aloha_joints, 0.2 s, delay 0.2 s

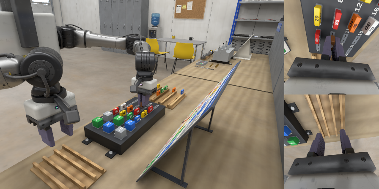R joints 85 38 -81 94 87 -97 55, 564 -197 134, 0 0 -100, 0 -100 0, 40. L joints 85 35 -89 89 86 -88 -35, 580 178 80, 0 0 -100, -100 -1 0, 8. Torso joints 285. Base. Camera 928 -386 409, -49 77 -41, 84 55 3
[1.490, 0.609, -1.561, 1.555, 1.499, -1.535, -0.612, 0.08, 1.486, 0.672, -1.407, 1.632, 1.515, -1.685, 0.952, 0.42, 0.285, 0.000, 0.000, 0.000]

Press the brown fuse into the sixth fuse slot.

[1.492, 0.608, -1.578, 1.553, 1.500, -1.518, -0.613, 0.00, 1.485, 0.672, -1.407, 1.632, 1.515, -1.684, 0.952, 0.42, 0.286, 0.000, 0.000, 0.000]
